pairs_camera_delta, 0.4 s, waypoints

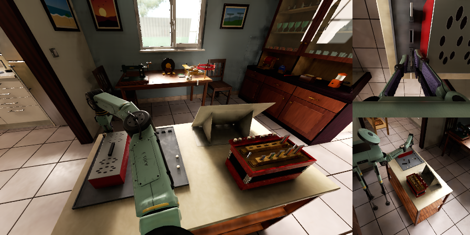R -406 96 739, 0 82 58, 20 57 -80, 14. Base. Camera 571, 0 -82 -58

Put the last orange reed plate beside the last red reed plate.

position x=+0 y=+0 z=+0 rotation rx=+0.0 ry=-0.1 rz=+0.1 grip=-14 | base forward=+0 left=+0 turn_left=+0.0
